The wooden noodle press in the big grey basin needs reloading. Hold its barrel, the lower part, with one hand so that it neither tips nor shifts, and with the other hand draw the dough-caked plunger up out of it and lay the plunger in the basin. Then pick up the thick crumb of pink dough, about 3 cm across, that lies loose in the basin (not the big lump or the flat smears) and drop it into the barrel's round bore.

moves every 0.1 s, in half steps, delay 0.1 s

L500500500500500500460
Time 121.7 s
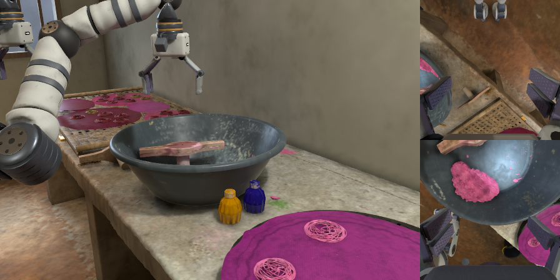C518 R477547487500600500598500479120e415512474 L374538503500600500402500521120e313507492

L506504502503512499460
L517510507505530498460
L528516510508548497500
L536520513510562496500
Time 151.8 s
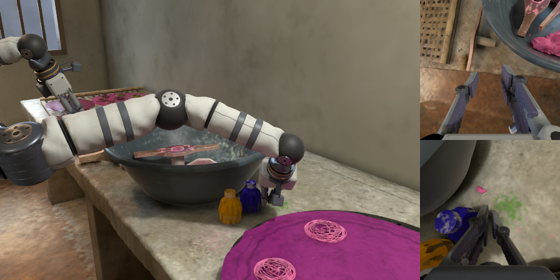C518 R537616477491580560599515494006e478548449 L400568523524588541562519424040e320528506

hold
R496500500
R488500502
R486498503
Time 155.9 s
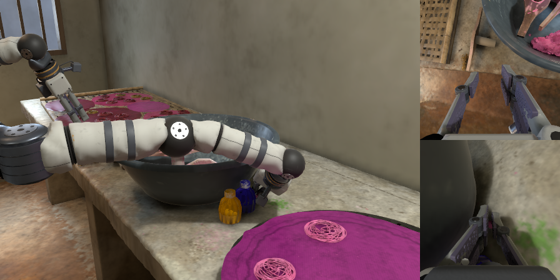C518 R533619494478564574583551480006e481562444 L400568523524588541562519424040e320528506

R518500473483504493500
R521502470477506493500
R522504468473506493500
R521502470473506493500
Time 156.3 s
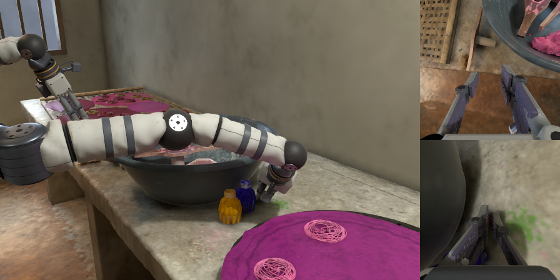C518 R537619488484575565585544471006e481558445 L400568523524588541562519424040e320528506

R519500469471508492500e491488522
R516500468468508493500
R515502465468510493500
R513502464470510494500
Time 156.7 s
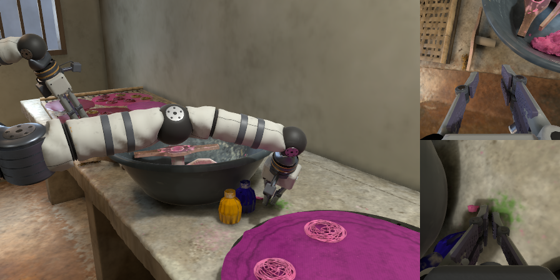C518 R541619481491588547585531458006e480556448 L400568523523588541562519424040e320528506

R511502463469510496500
R508502464469508496500
R506502466471506497500
R504502469475504498500
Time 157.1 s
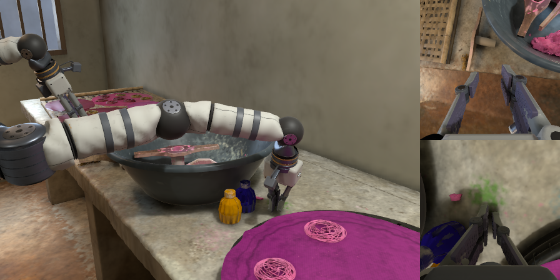C518 R543620473497596527583517447006e478554451 L400568523524588541562519424040e320528506

R503500477481502499520
R500488485487498499500
R498474490492494499500
R496474488491488496500
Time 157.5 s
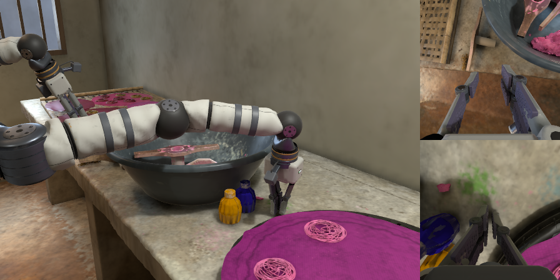C518 R543618469498599515583510445008e477554453 L400568523524588541562519424040e320528506

R494482482489484495500
R495488485491484496500
R496492488492488499500
hold
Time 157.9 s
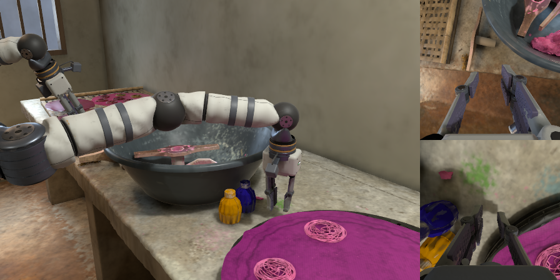C518 R543614465500600508588504454026e475550456 L400568523523588541562519424040e320528506

R499500497
R498500499500500500500
hold
hold
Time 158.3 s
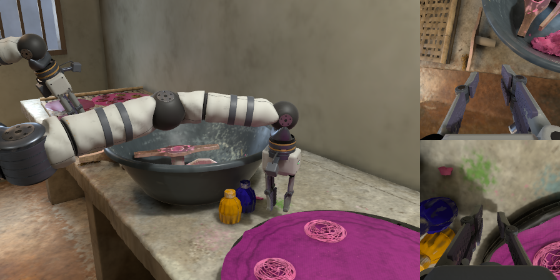C518 R542614465500600507589503455026e475550456 L400568523524588541562519424040e320528506

R500500511510500502482
R498502521519500506500
R495502528527498509500
R493502532532498511500
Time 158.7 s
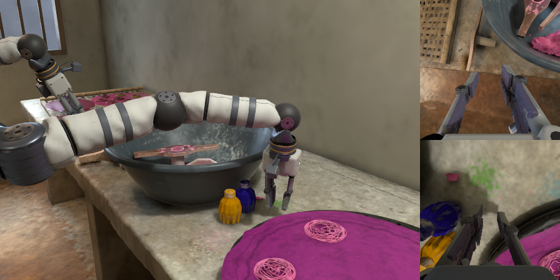C518 R542614468497599516589510456024e476550454 L400568523524588541562519424040e320528506

R494500536535500510500
R492500536535500510500
R488502538535500510500
R488502538537500511500
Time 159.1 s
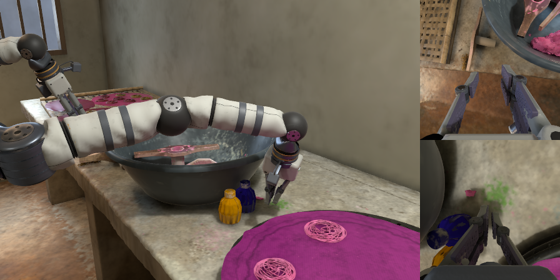C518 R540614476489591540588527461005e479551448 L400568523524588541562519424040e320528506

R488502538537498511500
R487502538535498510500
R485502535530500510500
R487502531527500509500
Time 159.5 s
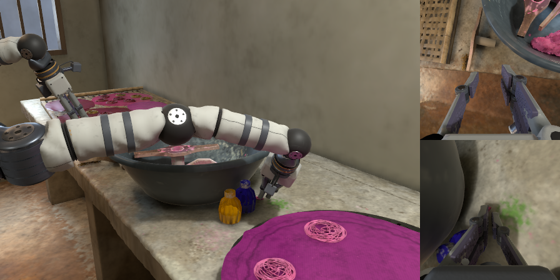C518 R537615484482577561585543470005e481555444 L400568523524588541562519424040e320528506

R490504524521500507500
R493502517516500504500
hold
R499500502
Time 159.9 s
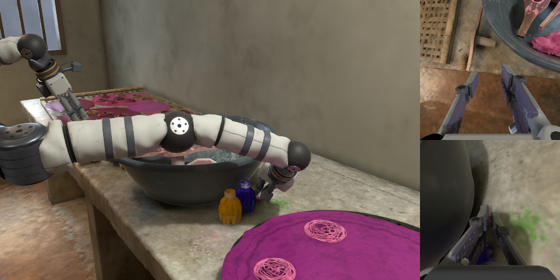C518 R535615489479567571583551477005e482559441 L400568523524588541562519424040e320528506

hold
hold
R496504505501502503495
R493506512501504507500
R492508518502506510500e495512513
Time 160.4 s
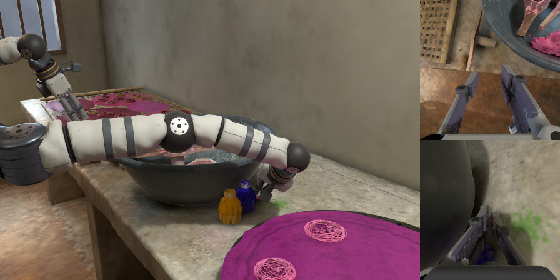C518 R534616490479566572582552476005e482559442 L400568523524588541562519424040e320528506

R492510520502506510500
R492512520500506506500
R492510518498504504500
R495510511497500503500
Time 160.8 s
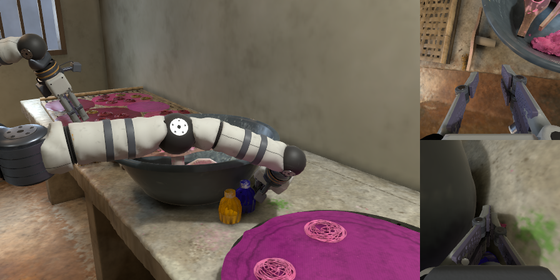C518 R533618494478565573578557473000e481560445 L400568523524588541562519424040e320529506

R498508506496500500500
R498506504
R498504504
hold
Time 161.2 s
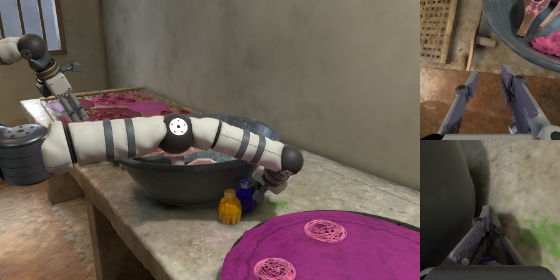C518 R532620495478566572578556472000e481561446 L400568523524588541562519424040e320528506

hold
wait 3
R501502498
R502504494
R504504491497500501500
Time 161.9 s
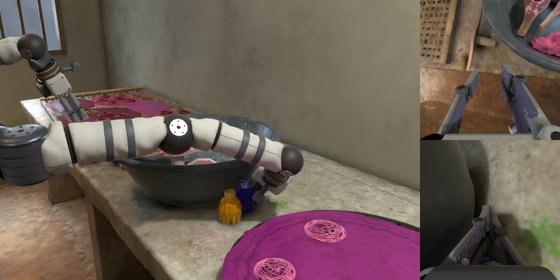C518 R532620495478566572578556472000e481561446 L400568523524588541562519424040e320529506

R508504486494500500500
R510504480493502497500
R511504479493502497500
R513504479490502498500
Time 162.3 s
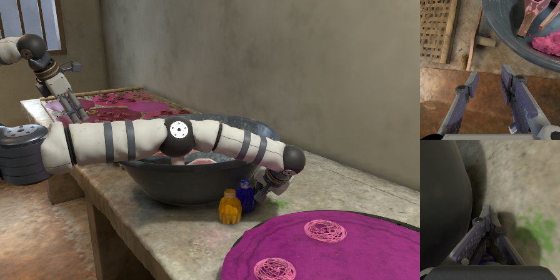C518 R533620493479568570578555470000e481562445 L400568523524588541562519424040e320529506

R514504478486502496500
R514504478485504494500
R513504479486504496500
R513506479486504496500
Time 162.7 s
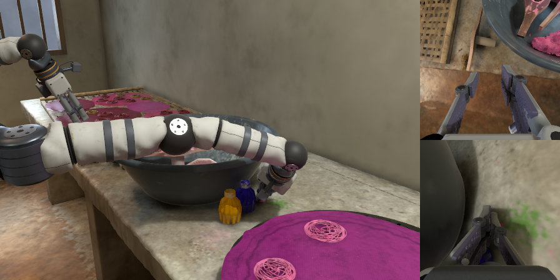C518 R536620489482574564579550464000e481560445 L400568523524588541562519424040e320529506

R510506487
hold
hold
R504506495496500498500
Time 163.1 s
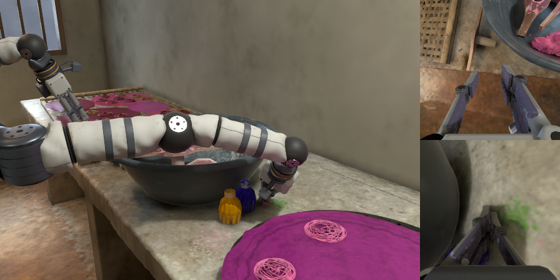C518 R537620487483578561578548460000e481560444 L400568523524588541562519424040e320529506

R506504490493500497500
R509504484488500493500
R510504480482502490500
R513504475478502491510
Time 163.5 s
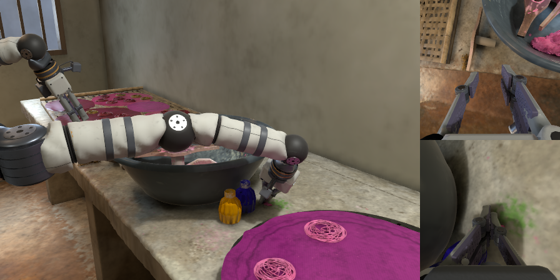C518 R538620485485581557579544458000e481559446 L400568523524588541562519424040e320529506

R512506470475502492508
R513506469473502491500
R511504468470502490500
R512504466472502490500
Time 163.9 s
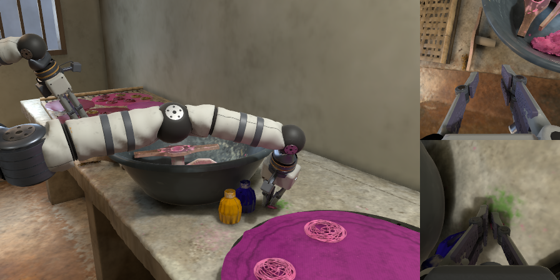C518 R541620479493591540581529450009e479554450 L400568523524588541562519424040e320529506

R509504467473500493500
R509506469474500496500
R506504474477500497500
R505504478482500497500
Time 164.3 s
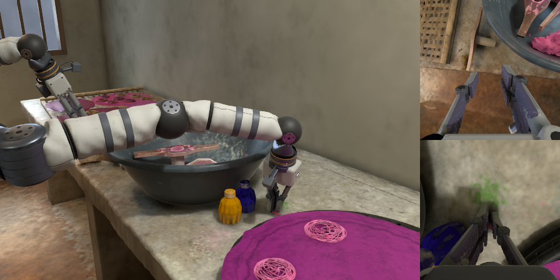C518 R542620474497597525582517445006e478555452 L400568523524588541562519424040e320528506

hold
hold
hold
R500488500
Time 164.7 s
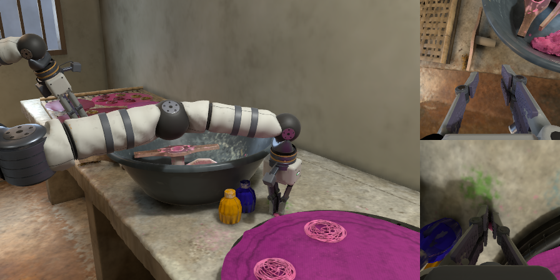C518 R543620471498599517582511444006e477555453 L400568523524588541562519424040e320528506

R501476498498498499519
R498478499498484499500
R497486497497468497500
R498492495495452496500
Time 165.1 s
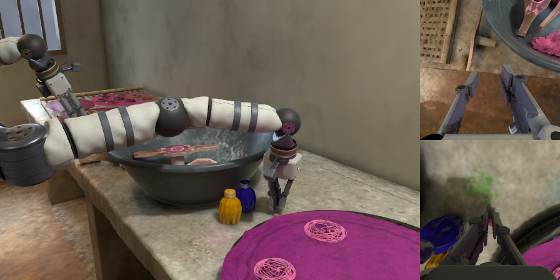C518 R543617471498599516587510451008e477553452 L400568523524588541562519424040e320528506

R497494492494440493500
R496498490494432493500
R495500491494428493500
R497500492494432493500
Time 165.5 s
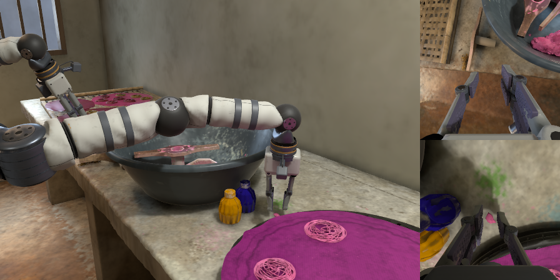C518 R542616469497599511599505488025e478553452 L400568523524588541562519424040e320528506

R497500492494436493500
R497500492494446493500e492492520
R496500494495458496500
R499500497497476497500
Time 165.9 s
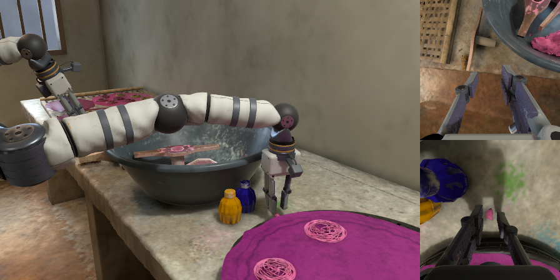C518 R542616467498600506594500534025e476551454 L400568523524588541562519424040e320529506

hold
R500500500500500500500
hold
R500502500
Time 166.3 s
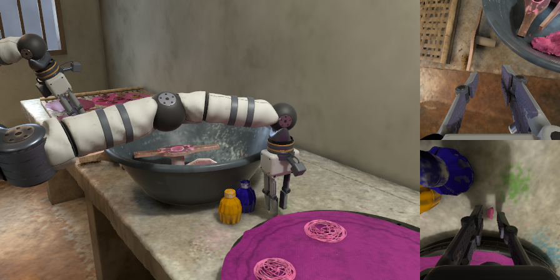C518 R541616467499600504590499544025e476551455 L400568523524588541562519424040e320529506

R500512500
R500522500
R499524497
R499522497
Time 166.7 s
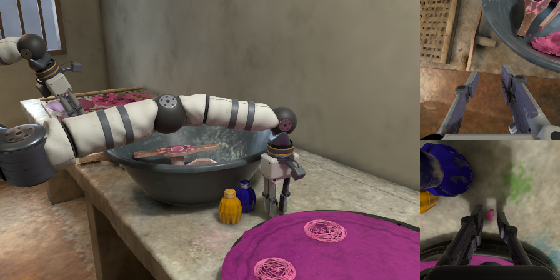C518 R541619467498600504590500544025e476552455 L400568523524588541562519424040e320529506

R500512500
hold
hold
R502504501500500500484
hold
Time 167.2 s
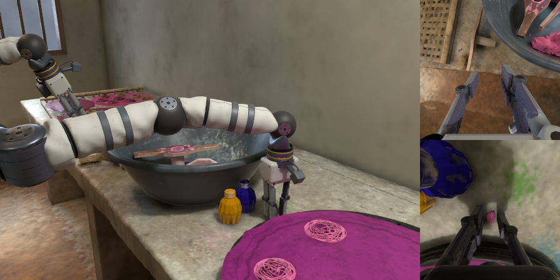C518 R541620467499600504590500544025e476553455 L400568523524588541562519424040e320529506

hold
R500504500
hold
hold
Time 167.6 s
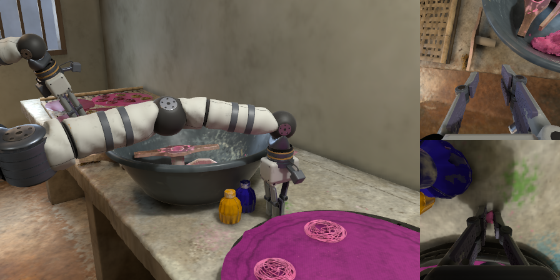C518 R541621467499600504590500544011e476553455 L400568523524588541562519424040e320529506

hold
hold
R502492501
R500482500
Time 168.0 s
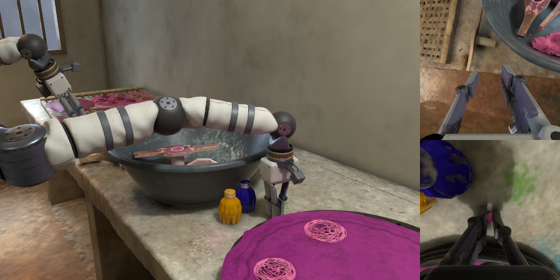C518 R541621467499600504590500544009e476553456 L400568523524588541562519424040e320529506

R500472496
R499468491
R498470488
R498476490
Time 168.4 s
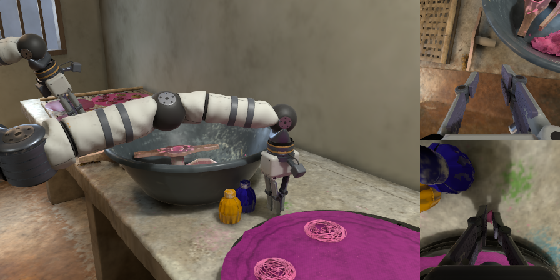C518 R541615466499600504590499544009e475550455 L400568523524588541562519424040e320529506

R498486495
hold
hold
hold
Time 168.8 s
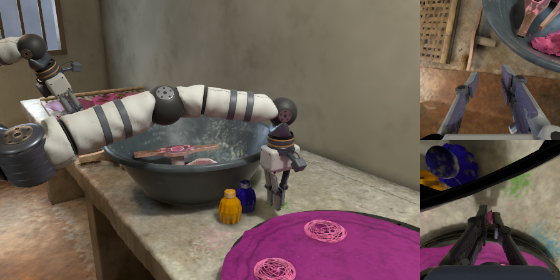C518 R541612464499600504590499544009e475547455 L400568523524588541562519424040e320529506

R498474499501500498500
R495444496502500496500e485464511
R492424494502500494500e478452512
R491418496502500494500e477450508
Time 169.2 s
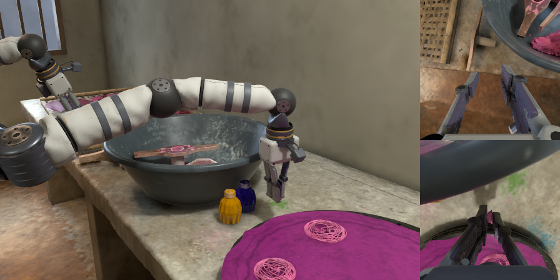C518 R540604464501600505590497544009e473543456 L400567523524588541562519424040e320528506

R489412500502500494500
R487404505501500492500
R481402509499500491500
R477406519501500492500
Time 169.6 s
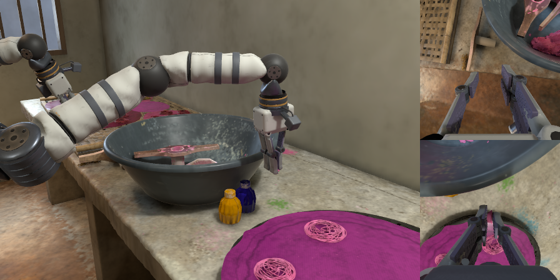C518 R538584464507600507589491544009e467531457 L400568523523588541562519424040e320528506

R463422537500500494500e455464525
R449444555
R439472570
R434494576498500504500
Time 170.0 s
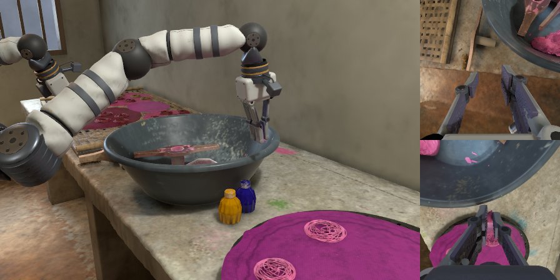C518 R529569473511599508589487544009e457522462 L400568523523588541562519424040e320529506

R431504582
R431504582500500504500e447506543
R430504581500500506500e449510539
R433504578e454510533
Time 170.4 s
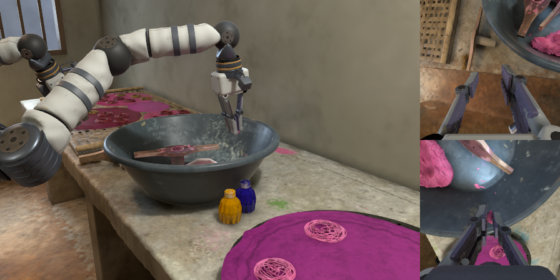C518 R514570490509599507589489543009e444521472 L400568523523588541562519424040e320529506

R433506578500500504500
R432510580500500506500
R433516578
R436522577498500504500
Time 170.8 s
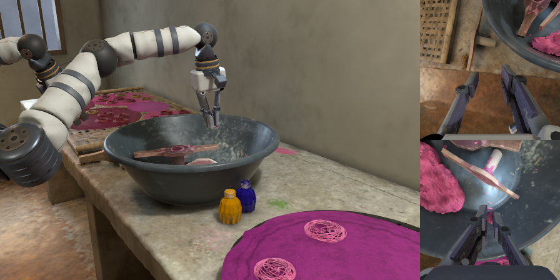C518 R498572509506600506590492543009e432524480 L400568523523588541562519424040e320529506

R436528575498500506500e473528523
R438534576e479530524
R438536576498498506500e483532519
R439536574500498506500e490532518
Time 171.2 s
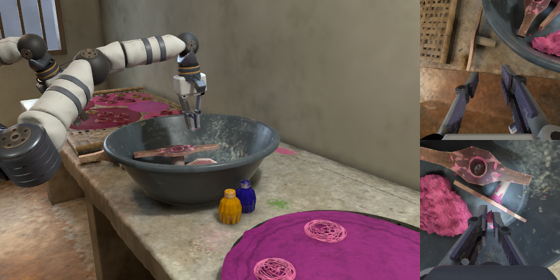C518 R486578523504600504590495544009e428529484 L400568523523588541562519424040e320529506

R444538568500500506500
R452536558
R467540543499500502500
R480542528
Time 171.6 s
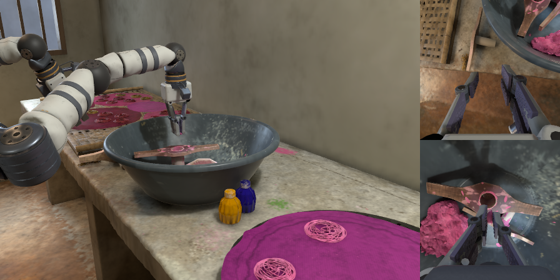C518 R474586537501600502590498544009e427536487 L400568523524588541562519424040e320528506

R491540516
R494534508
R498518504
R499506502
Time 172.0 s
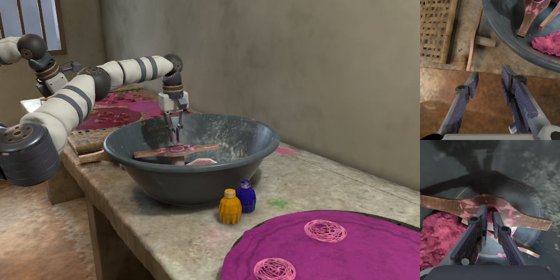C518 R472593540500600502590499544009e426540489 L400568523524588541562519424040e320528506

hold
hold
R502504494
R504510491
R504514491
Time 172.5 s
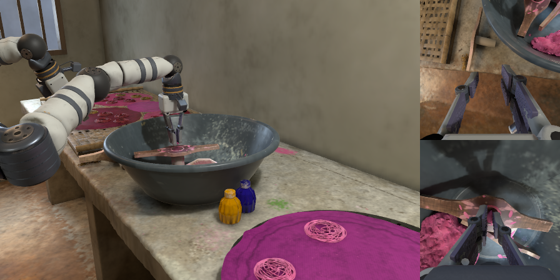C518 R472594540501600502590498544009e425540489 L400568523524588541562519424040e320528506

R502514496
hold
R500502500
hold
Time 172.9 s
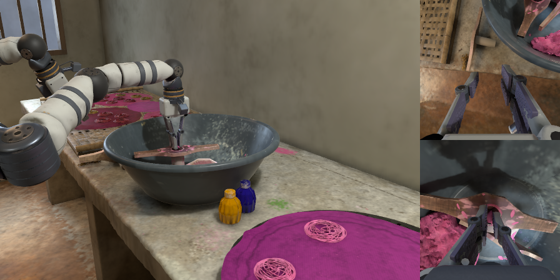C518 R472597539500600502590499544009e424541489 L400568523524588541562519424040e320528506

hold
R500500500500500500515
hold
hold
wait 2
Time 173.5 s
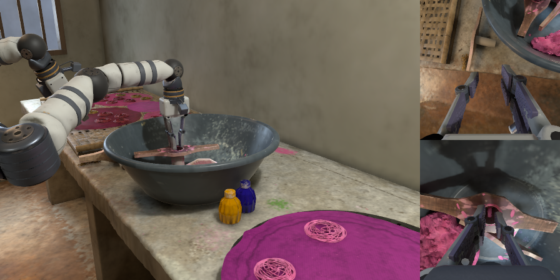C518 R472597539500600502590498544024e424541489 L400568523524588541562519424040e320528506

hold
R500490500
R500470500
R500452500500500500512
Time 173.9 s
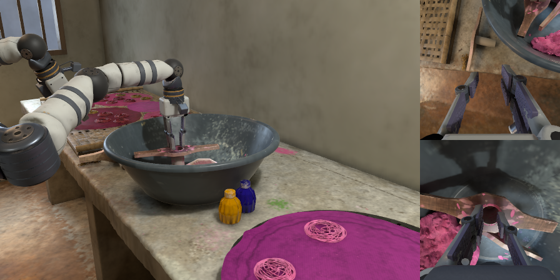C518 R472595539500600502590499544024e425539489 L400568523524588541562519424040e320528506

R500444500
R503440499
R501442498
R500450500
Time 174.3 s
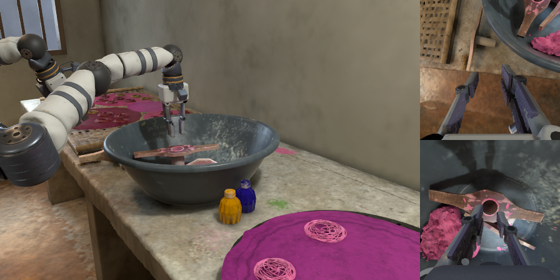C518 R472584539501600502590498544024e428536487 L400568523524588541562519424040e320528506

R500462500
R500476500
R500490500
hold
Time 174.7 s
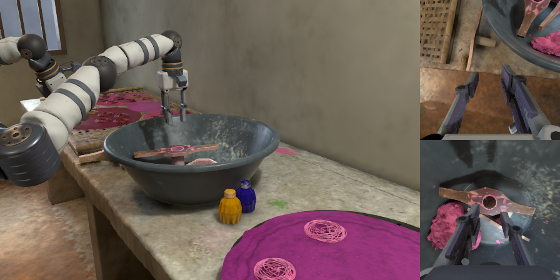C518 R472576538501600502590498544036e432533485 L400568523524588541562519424040e320528506

hold
hold
R510492482502500501536e488494504 L506506492500508494500
R522484464 L513514484499516487500
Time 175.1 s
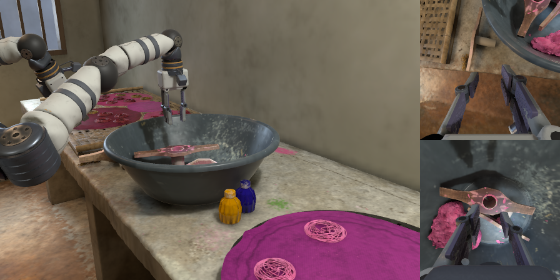C518 R472575538500600502590499544036e432533485 L400568523524588541561519423040e320528506

R525480454500500500500 L520520478499522482500
R526478452 L523522475500526478500
R529480451 L522526472499528476500
R527480451 L523526471499528476500
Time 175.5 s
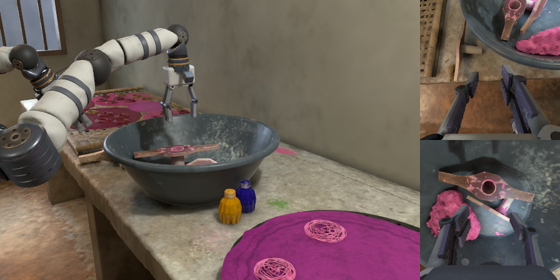C518 R478571528500600503590499544073e429529483 L405572518543583535549511414040e315533509

R527480451 L524526469499528476500
R528480453 L523526471498528478500e473552519
R523482460 L523522475498526480500e480552518
R517486470 L524522478500524480500e486548512
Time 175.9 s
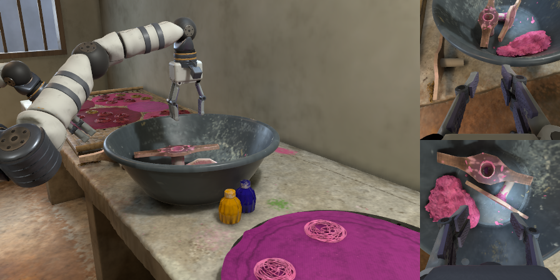C518 R484567518500600503590499544072e429525481 L410578512562574524532504405040e309542513

R510492482 L525518487500518485500
L526518494498514488500
L528516501499510491500
L525514502500508494500
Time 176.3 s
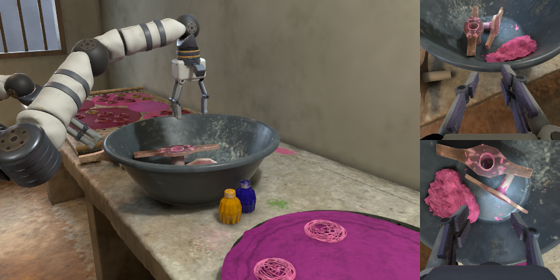C518 R486565515500600503590499544072e429523480 L416582510573567515520501402040e309551515

L516508502500504496500
hold
hold
hold
hold
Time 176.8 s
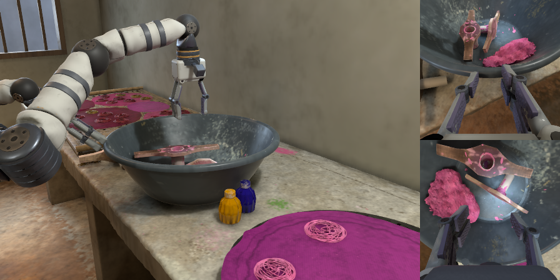C518 R486565515500600503590499544072e429523480 L418583510574566514518501402040e310553515

L504500502
L506500500
L508500501
L512500503
L516500502
